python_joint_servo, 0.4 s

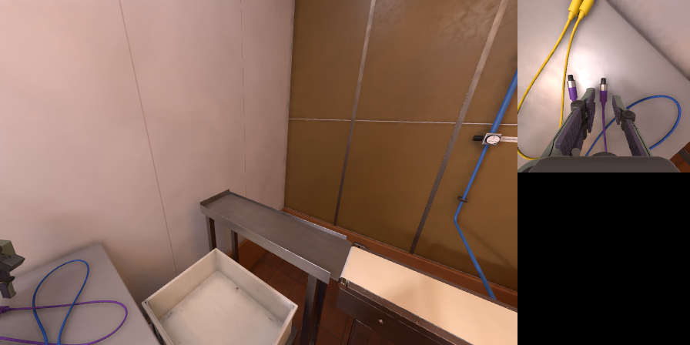R joints -64 103 84 51 -89 -98 -56, 758 443 922, 6 14 -99, 94 -35 0, 29. Torso joints 582. Base. Head -22 19. Camera 242 -36 1354, 87 -36 -33, -38 -92 0
arm.servo_j([-1.125, 1.789, 1.459, 0.891, -1.546, -1.707, -0.979])
arm.gripper.move(0.029)
torso.move(0.582)
base.move(0.000, 0.000, 0.000)
head.move(-0.391, 0.338)

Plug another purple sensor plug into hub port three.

arm.servo_j([-1.142, 1.755, 1.460, 0.928, -1.526, -1.684, -0.988])
